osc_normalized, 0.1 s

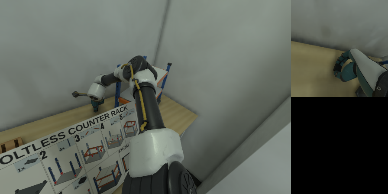R 487 -639 15, 0 0 -100, 50 -86 0, 21, tips 15 28 124, 24 64 126, 6 65 125, -10 40 59, -21 40 53. Base. Head -76 29. Camera 113 -94 555, 10 -84 -53, -95 -24 19

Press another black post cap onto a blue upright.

[0.000, 0.000, 0.000, 0.000, 0.000, 0.000, 0.86, 0.000, 0.000, 0.000, -0.001, 0.008, 0.002, 0.000, 0.000, 0.000, 0.000, 0.000, 0.000, 0.000, 0.000, 0.000, 0.000, 0.000, 0.000, 0.000, 0.000]
